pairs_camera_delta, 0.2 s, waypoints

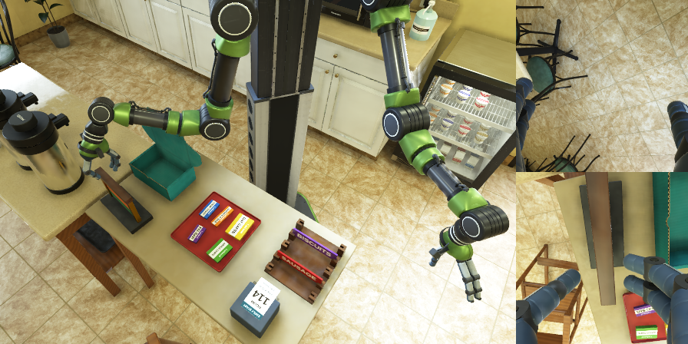R -529 -4 1162, -2 64 76, 67 -55 49, 42, tips 0 -30 146, 12 29 147, -12 29 146. L 548 299 947, 14 91 39, -26 -35 90, 126, tips 0 75 145, 12 -74 147, -12 -74 147. Base. Camera 1977, 0 -63 -77

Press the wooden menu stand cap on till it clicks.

R: position x=-1 y=-18 z=-17 rotation rx=+0.0 ry=+0.2 rz=-0.2 grip=+1 thumb thumb_x=+0 thumb_y=+0 thumb_z=+0 index index_x=+0 index_y=+0 index_z=+0 middle middle_x=+0 middle_y=+0 middle_z=+0 | L: position x=+0 y=+0 z=+0 rotation rx=-0.1 ry=+0.0 rz=+0.0 | base forward=+0 left=+0 turn_left=+0.0
